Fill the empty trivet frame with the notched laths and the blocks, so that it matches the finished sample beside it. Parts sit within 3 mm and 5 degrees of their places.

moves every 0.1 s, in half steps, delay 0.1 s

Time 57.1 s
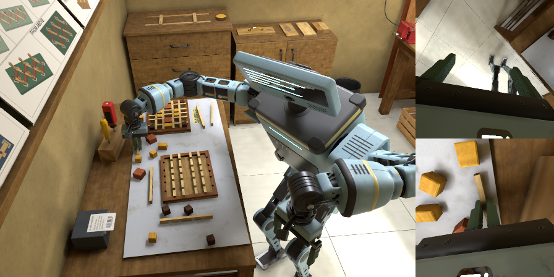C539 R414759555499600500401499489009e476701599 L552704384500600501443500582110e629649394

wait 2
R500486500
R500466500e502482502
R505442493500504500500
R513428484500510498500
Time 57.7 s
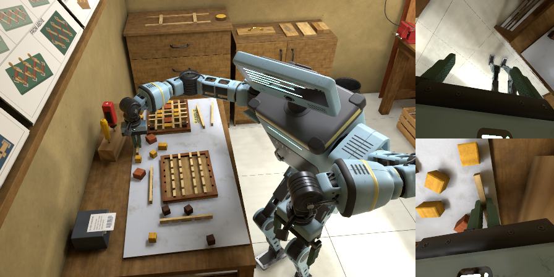C539 R414754555499600500401499489009e476700600 L552705384500600501443500582110e629649394

R525446467500522498500
R536472451500530498500
R540490445501534496500
R542494446501536496500
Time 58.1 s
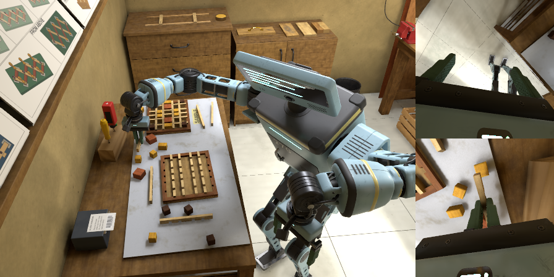C539 R420744546500600500400500507009e475696599 L552704384500600501443500582110e629649394

R542498446501536496500
R543500444499536496500
R543500444499536496500
R540500445499536496500e491494478
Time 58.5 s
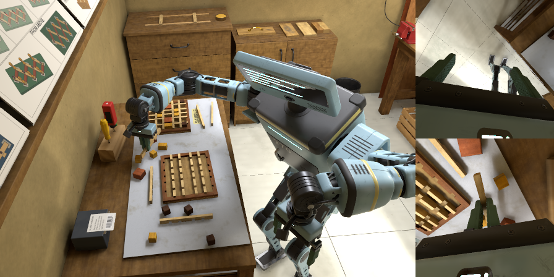C539 R429744535503600500406503534009e474696595 L552704384500600501443500582110e629649394

R541500443498536498500e491492478
R543500444498536498500
R542502446498536498500
R541498443498536498500
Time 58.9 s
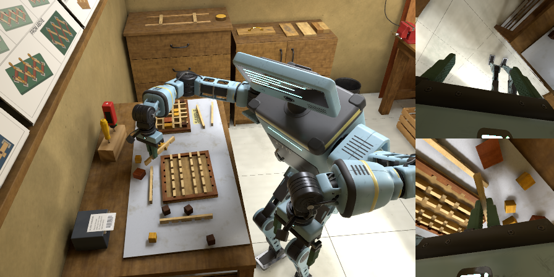C539 R438744522505600498418505558009e472696591 L552705384500600501443500582110e629649393

R543500444499536496500
R540500445499536496500
R540500445498534498500
R540500445496534499500
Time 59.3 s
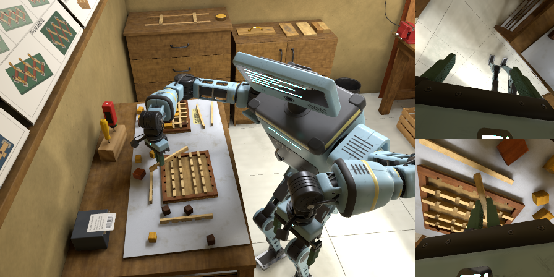C539 R447744510506600495437508577009e470696585 L552704384500600501443500582110e629649394

R541500443496536499500
R541500443498536498500e493490465
R541502443498536498500
R540506445496536497500
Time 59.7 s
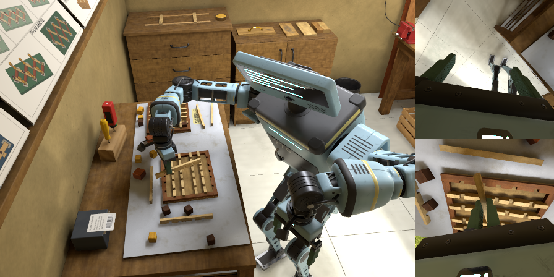C539 R456744498505600492460510591009e469695578 L552704384500600501443500582110e629649394

R540516447496534497500
R536520451498532500500
R525526465498522500500
R513526482498512500500
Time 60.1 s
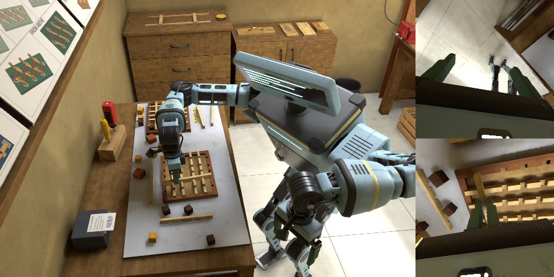C539 R464747487503599489483512598009e468696570 L552705384500600501443500582110e629649394

R505518495
hold
hold
hold
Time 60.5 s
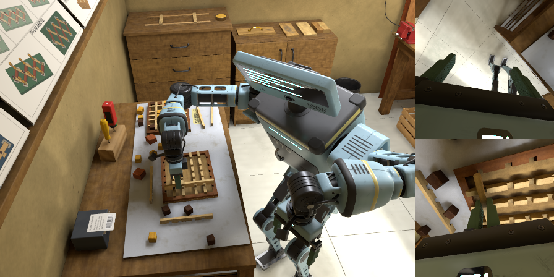C539 R465750486503599488486513598009e467698569 L552704384500600501443500582110e629649394

hold
R498502500
R498504500498502500500
R500508500
R500510500
R502512498
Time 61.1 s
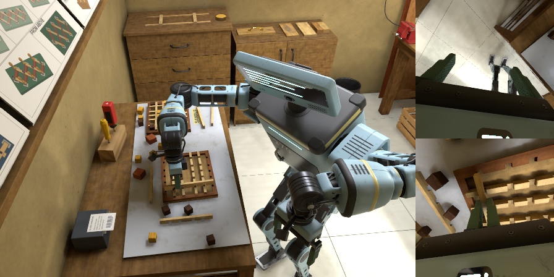C539 R465751486503599487487513598009e467698569 L552704384500600501443500582110e629649394

R502512498
R502512500
R498508500500500502500
R496504499500498502500
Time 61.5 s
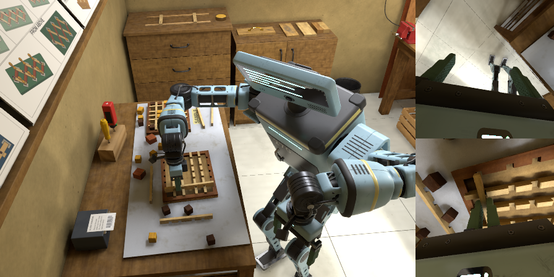C539 R465754486503599487487513598009e467699569 L552705384500600501443500582110e629649394

R496504501
R497504504
R499504506500500500500
R499506510502500500500
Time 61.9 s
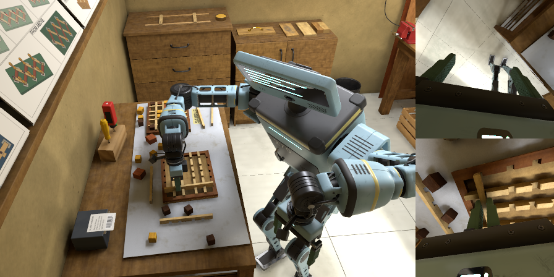C539 R464754486502599486486514598009e467699569 L553704384500600501443500582110e629649394

R499508508510500501500
R501510504518500503500
R502514502520500503500
R500516502514500502500
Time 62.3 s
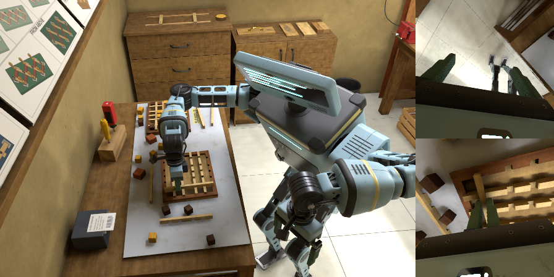C539 R464754486501600492486508599009e467699567 L552705384500600501443500582110e629649394

R500512500510500501500
R500508500
R500504500504500501500
hold
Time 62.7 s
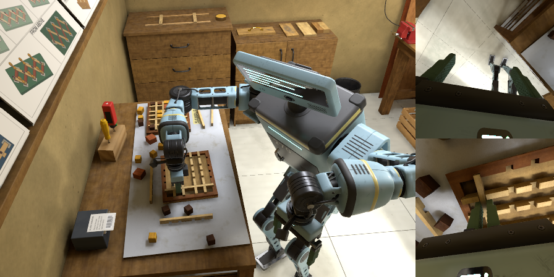C539 R464756486499600499486500599009e467699562 L552704384500600501443500582110e629649394

hold
R500500500
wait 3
R500500500500500500510
R500500500500500500508
